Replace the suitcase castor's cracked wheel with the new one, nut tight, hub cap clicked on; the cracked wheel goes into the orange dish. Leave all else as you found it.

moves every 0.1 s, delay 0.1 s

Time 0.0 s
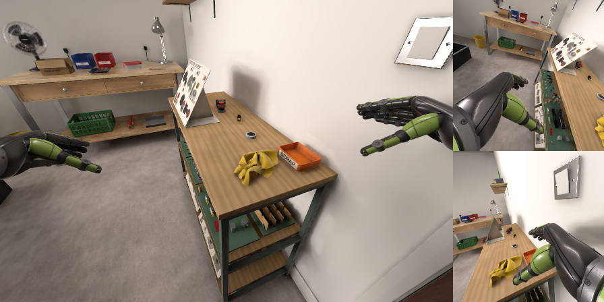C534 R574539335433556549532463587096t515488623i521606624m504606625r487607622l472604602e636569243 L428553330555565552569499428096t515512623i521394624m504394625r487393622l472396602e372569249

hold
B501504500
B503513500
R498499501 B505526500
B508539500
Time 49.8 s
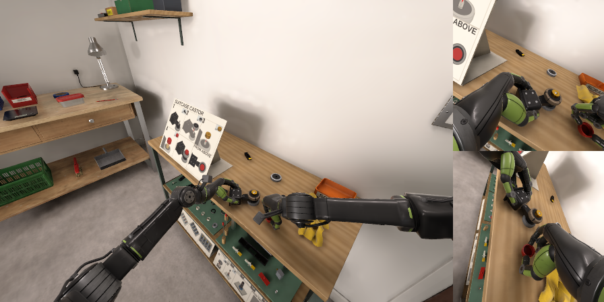C534 R541637349514599505473499596013t518526607i518565609m506544564r490541557l479540552e608562298 L512633374582557495492502400045t517483624i525423626m507423625r490457556l478459551e432611287

R496499499504498482500
R496499499505498482500 Lt500449478i497527492
R496500498505498483500
R497500498505498483500
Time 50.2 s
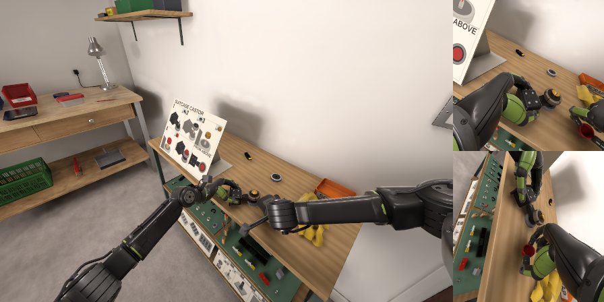C534 R541637349536593512470499595014t517526607i518565609m506545563r490542556l478541551e601562303 L512633374582557495492502400045t517483624i525423626m507423625r490457556l478459551e432611287

R497500499505499482500
R496501499505499482500
R496501498505499483500
R497501498506499483500
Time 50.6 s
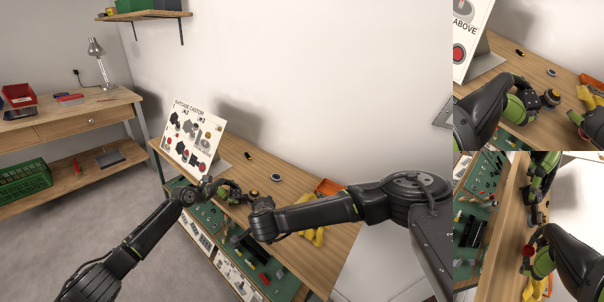C534 R540636349558579520468500595014t517526607i518565609m506545563r490542556l478541551e589562309 L512633374582557494492502400045t517483624i525423626m507423625r490457556l478459551e432611287

R497501498506499483500
R497502499506499483500e468503509
R497502499506499482500e463499509
R497501499506499482500
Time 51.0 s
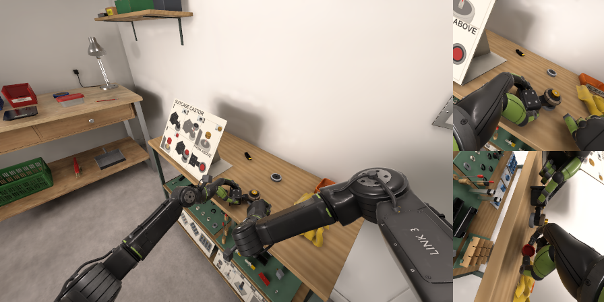C534 R540636349577558528466499594014t517526607i518565609m506545563r490542556l478541551e573564314 L512633374582557495492502400045t517483624i525423626m507423625r490457556l478459551e432611287

R498501499505499483500 Lt500448477m499526491
R499502499505499484500
R499503499504499488500
R499504499502500493500
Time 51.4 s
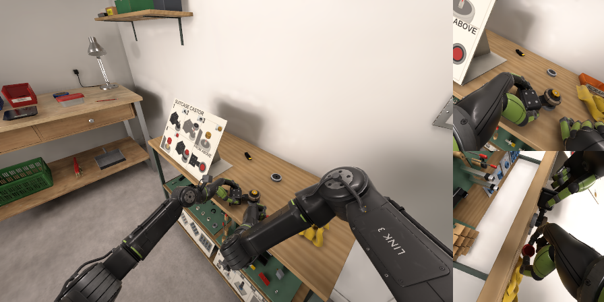C534 R540636348587535534464500593014t517526607i518565609m506545563r490542556l478541551e562567315 L512634374582557494492502400045t517483624i525423626m507423625r490457556l478459551e432611287

R500504499501500497500t500503499i500495498
Rt500501500i500499500
Rt500498500i500502500
R500500500t500495500i500504500 Lt499449478m498525491
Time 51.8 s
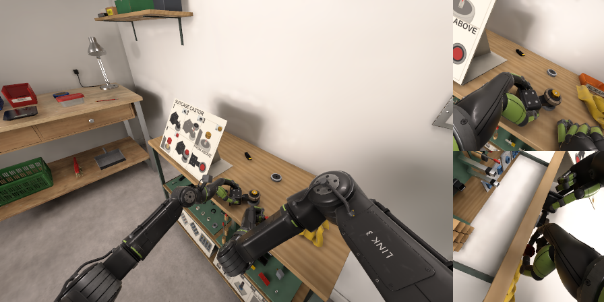C534 R539637348589531534464500593014t517526607i518566609m506545563r490542556l478541551e560568315 L512634374582557494492502400045t517483624i525423626m507423625r490457556l478459551e432611287

Rt499491500i499511499m500499503r500499502l500499502
Rt498491500i499510499m500499507r500499504l501498503
Rt499497500i499506499m500498507l500499505
Rt500500499i499500499m500499507r500499506
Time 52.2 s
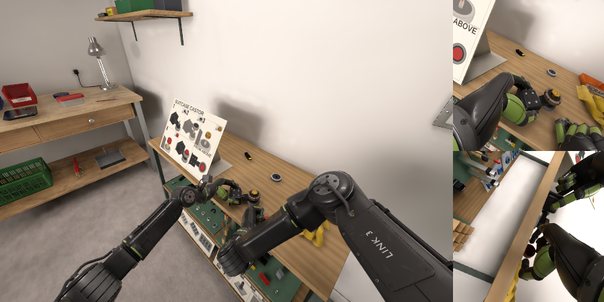C534 R539637348589531534464500593026t516518607i517575608m506544566r490541558l478540553e560569315 L512633374582557494492502400045t516483624i525423626m507423625r490457556l478459551e432611287

R498497499500500501500m500500505l500500502
R493493497499500503500r500499505l501500502
R492490496497500507500m500501502r500500502
R495490498495500512500r500500502l501500502
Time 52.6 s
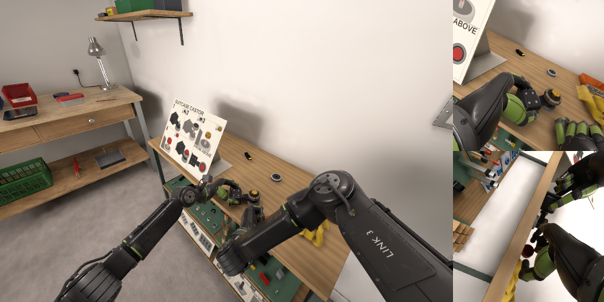C534 R537636348588534534464500593026t516518606i516575607m506543573r490540565l478539557e561566315 L512633374582557494492502400045t516483624i525423626m507423625r490457556l478459551e432611287

R499491500494500515500l500500502
R501491500494500517500
R501492500494500518500
R501493500494500517500
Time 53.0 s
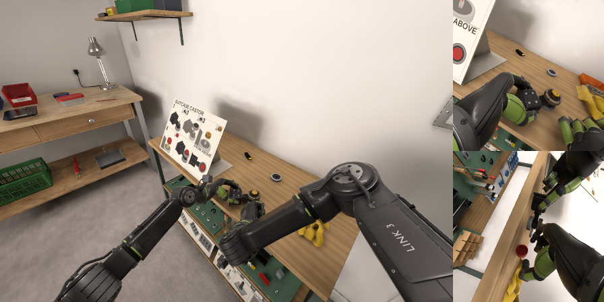C534 R536633347579553531464500593027t516518606i516575607m506544574r490540566l478539559e569562315 L512633374582557494492502400045t516483624i525423626m507423625r490457556l478459551e432611287

R502494500494500517500
R502495500494500517500
R502497501494500517500
R502498501494500517500
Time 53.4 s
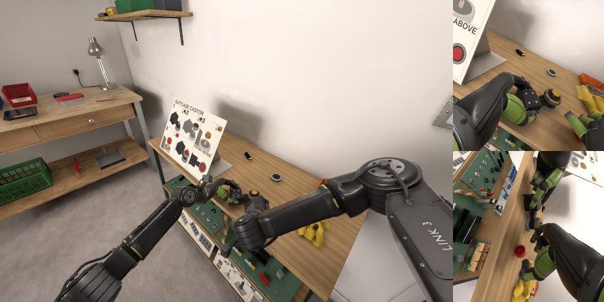C534 R536632347563573525464500593027t516518606i516575607m506544574r490540566l478539559e582557313 L512633374582557494492502400045t516483624i525423626m507423625r490457556l478459551e432611287

R502498501493500518500
R502498501493500518500
R503498501494500517500
R503499501494500517500
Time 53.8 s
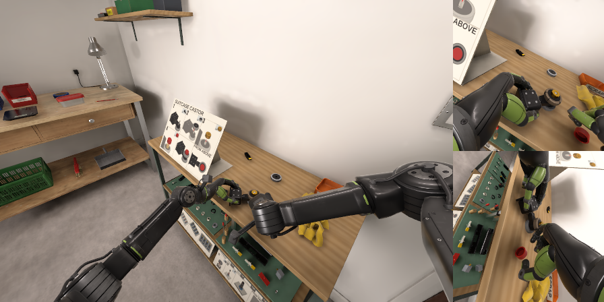C534 R536632347542589516464500593027t516518606i516575607m506544574r490540566l478539559e595556307 L512633374582557494492502400045t516483624i525423626m507423625r490457556l478459551e432611287

R502500500494500517500
R502499501494500517500
R503499501494500517500
R503499501494500518500
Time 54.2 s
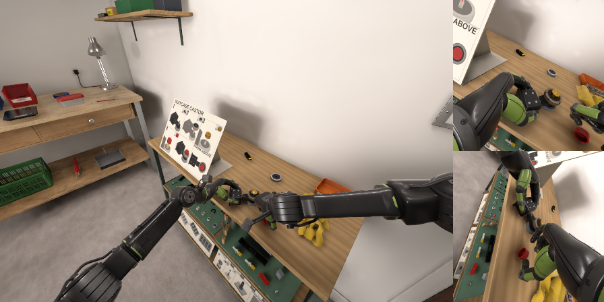C534 R536632347519598507464500593027t516518606i516575607m506544574r490540566l478539559e605557300 L512633374582557494492502400045t516483624i525423626m507423625r490457556l478459551e432611287

R503500501494500518500
R502500501494499517500
R502500501493500517500
R502500501493500517500
